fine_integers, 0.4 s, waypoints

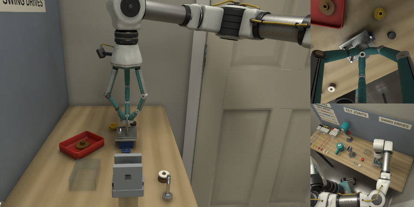R 581 -35 86, 2 -2 -100, -35 -94 1, 9, tips 0 -11 199, 10 6 199, -9 5 199. Base. Camera 174 432 361, 52 -78 -36, -82 -56 3
58058,-3503,8648,30739,-5517,370,898,0,-1110,19879,962,561,19889,-934,468,19929,0,0,0

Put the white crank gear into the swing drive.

58104,-3530,7354,30741,-5518,375,0,0,-659,19736,295,221,19655,-169,71,19626,2,-7,1
